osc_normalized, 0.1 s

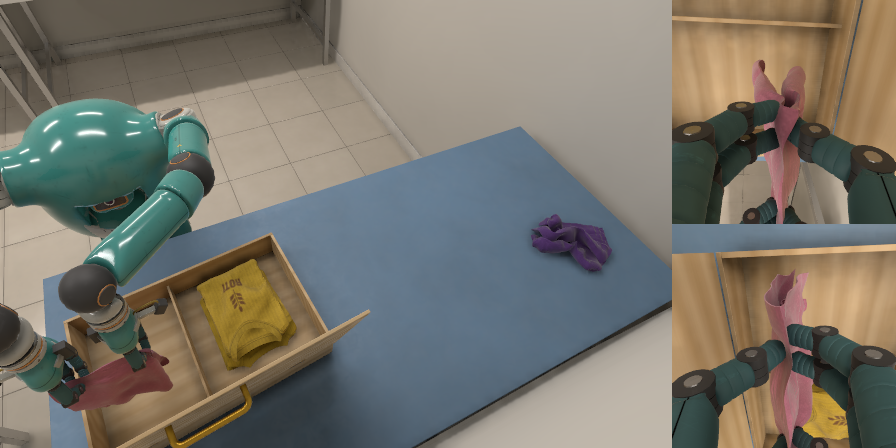R 626 -114 259, 10 3 -99, -99 -5 -10, 0, tips 0 -7 142, 12 8 145, -12 10 145. L 620 -3 259, 10 -5 -99, 99 4 10, 0, tips 0 6 142, 12 -10 145, -12 -8 144. Base. Camera 971 190 1030, -49 31 -82, 47 88 5

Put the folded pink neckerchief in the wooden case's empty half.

[0.005, 0.000, -0.005, 0.000, 0.000, 0.000, 1.00, 0.000, 0.000, 0.000, 0.000, 0.000, 0.000, 0.000, 0.000, 0.000, 0.004, 0.002, -0.002, -0.005, -0.008, -0.001, 1.00, 0.000, 0.000, 0.000, 0.000, 0.000, 0.000, 0.000, 0.000, 0.000, 0.000, 0.000, 0.000]
